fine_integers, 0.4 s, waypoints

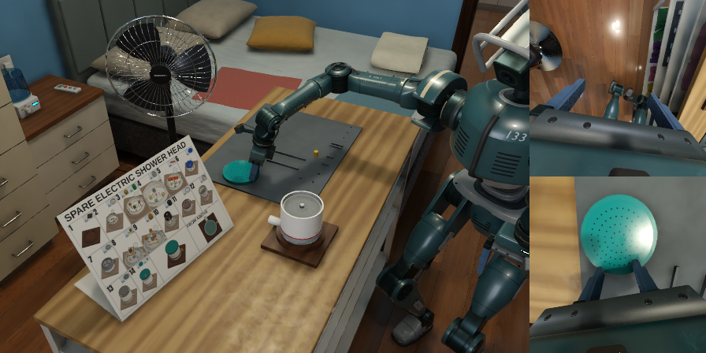R 474 -547 835, 14 -17 -98, -75 -66 1, 50. L 435 276 1037, 1 0 -100, 22 -98 0, 110. Base. Camera 1212 490 1802, -47 -63 -61, -80 60 0
47359,-54707,83468,27577,-12555,3040,5025,43498,27647,103652,31217,3476,85,11000,0,0,0

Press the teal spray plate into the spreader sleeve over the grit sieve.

47201,-54449,82778,27680,-12668,2869,5012,43572,27572,103637,31226,3474,80,11000,-2,4,0
